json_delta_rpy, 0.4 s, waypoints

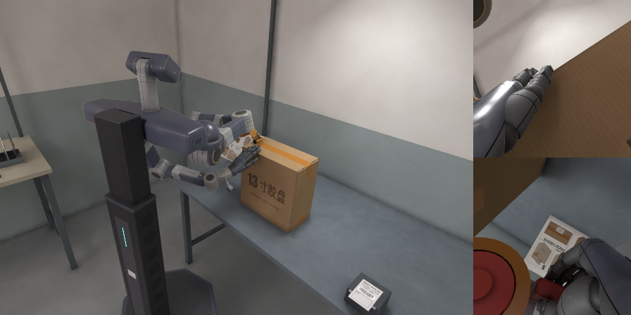R 603 -1 371, 92 -39 8, 7 -5 -100, 17, tips 15 28 125, 20 60 125, 4 61 125, -12 62 122, -28 62 109. L 449 -232 273, 83 -42 -37, -32 19 -93, 29, tips 55 -104 74, 27 -143 97, 4 -153 102, -18 -145 97, -40 -123 85. Base. Camera -693 -822 996, 76 46 -46, 53 -85 2

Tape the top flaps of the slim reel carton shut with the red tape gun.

{"right": {"position": {"x": -2.4, "y": -11.0, "z": 60.1}, "rotation": {"roll": 19.4, "pitch": -4.6, "yaw": -0.7}, "grip": 0.02, "thumb": {"thumb_x": 5.9, "thumb_y": 30.8, "thumb_z": -11.3}, "index": {"index_x": -0.2, "index_y": -5.2, "index_z": -0.9}, "middle": {"middle_x": 0.7, "middle_y": -6.5, "middle_z": -2.6}, "ring": {"ring_x": 0.7, "ring_y": -7.6, "ring_z": -2.5}, "little": {"little_x": -0.5, "little_y": -5.4, "little_z": -1.6}}, "left": {"position": {"x": 2.5, "y": -0.2, "z": -9.0}, "rotation": {"roll": -0.9, "pitch": 1.8, "yaw": -0.1}, "thumb": {"thumb_x": 0.1, "thumb_y": 0.1, "thumb_z": 0.0}, "index": {"index_x": -0.1, "index_y": 0.0, "index_z": -0.1}, "middle": {"middle_x": 0.3, "middle_y": 0.2, "middle_z": 0.0}, "ring": {"ring_x": -0.2, "ring_y": 0.3, "ring_z": 0.1}, "little": {"little_x": -0.1, "little_y": 13.5, "little_z": 12.0}}}
